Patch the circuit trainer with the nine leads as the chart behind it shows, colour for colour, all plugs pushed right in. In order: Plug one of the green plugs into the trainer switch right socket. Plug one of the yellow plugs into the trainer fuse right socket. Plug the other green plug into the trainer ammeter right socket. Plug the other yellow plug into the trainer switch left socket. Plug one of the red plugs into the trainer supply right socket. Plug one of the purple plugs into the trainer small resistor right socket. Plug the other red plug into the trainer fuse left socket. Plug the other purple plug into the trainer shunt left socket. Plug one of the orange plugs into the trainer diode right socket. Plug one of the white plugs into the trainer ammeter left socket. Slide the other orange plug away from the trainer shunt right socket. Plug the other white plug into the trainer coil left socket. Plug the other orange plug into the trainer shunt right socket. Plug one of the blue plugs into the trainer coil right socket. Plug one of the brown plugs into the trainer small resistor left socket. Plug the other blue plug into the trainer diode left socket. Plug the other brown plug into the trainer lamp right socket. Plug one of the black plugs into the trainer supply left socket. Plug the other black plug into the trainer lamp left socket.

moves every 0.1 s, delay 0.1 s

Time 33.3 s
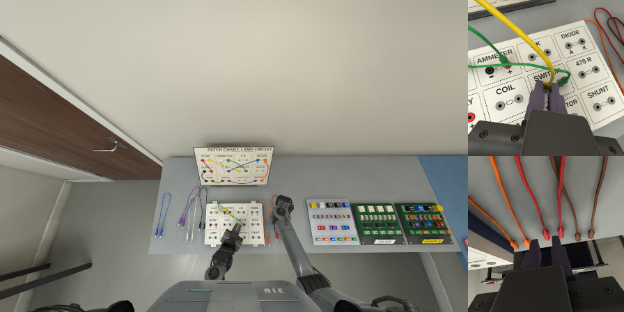C569 R561745231500578438600500500017e561650193 L505735238532576557587500450010e447632154 E500569

hold
Re499499494
hold
hold
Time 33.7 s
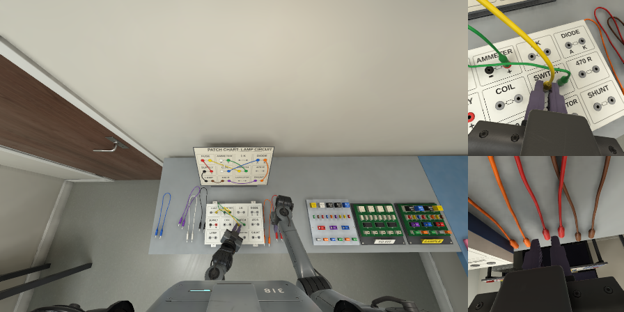C569 R561745231500578437600500500017e561650192 L505735238532576557587500450010e447633154 E500569

Re498500497
R500500500499500500500
R501501493495500500500 L500502500
R500503487490500500500 L499504500
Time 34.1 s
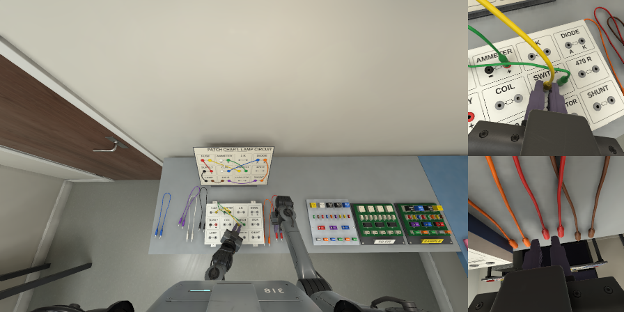C569 R561745230500577436600500500017e561650191 L505735238532576557587500450010e447633154 E500569

R500507484489500500500 L499507500
R500511485490500500500 L499511498
R499512490493500500500 L498513497
R499511496 L497514496
